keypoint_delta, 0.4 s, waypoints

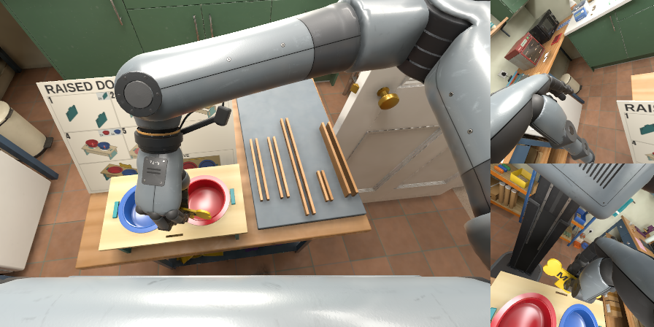R -114 417 143, 1 100 -1, -14 -1 -99, 0, tips 17 38 122, 24 52 124, 6 52 123, -13 37 59. L -501 294 350, 0 100 -1, 70 0 -71, 96, tips 17 13 122, 29 -106 123, 6 -107 125, -18 -107 121. Base. Head 0 60. Camera 628, 0 86 50, 100 0 0

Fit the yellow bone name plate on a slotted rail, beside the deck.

R465542484493500500502500500t508540476i498475486m500481487r500500500 L500501500500500500500500500 B500500500
